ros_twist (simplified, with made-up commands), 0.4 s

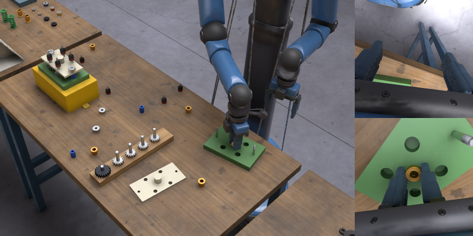R 415 133 34, -1 1 -100, 64 77 0, 25. L 223 213 96, 0 0 -100, 0 100 0, 94. Base. Camera 1477 577 1215, -61 -40 -68, -55 84 0

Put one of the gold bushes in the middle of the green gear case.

right_twist: {linear: {x: 0.000, y: 0.000, z: 0.002}, angular: {x: 0.00, y: 0.00, z: 0.00}}
right_gripper: {position: 0.042}
left_twist: {linear: {x: 0.000, y: 0.000, z: 0.000}, angular: {x: 0.00, y: 0.00, z: 0.00}}
left_gripper: {position: 0.094}
cmd_vel: {linear: {x: 0.000, y: 0.000}, angular: {z: 0.000}}
